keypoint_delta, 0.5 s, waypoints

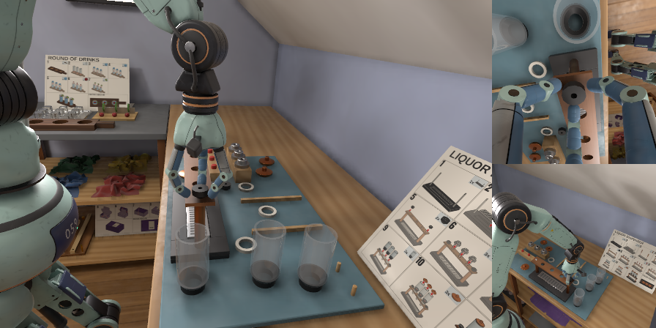R -69 277 494, 0 100 0, -88 0 47, 39, tips 0 -27 146, 24 14 146, -24 14 147. Base. Camera 449, 3 41 91, 100 -7 0

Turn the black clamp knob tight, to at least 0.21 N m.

R500500500491500503507500497t500504500i497498500m504498500 B500500500
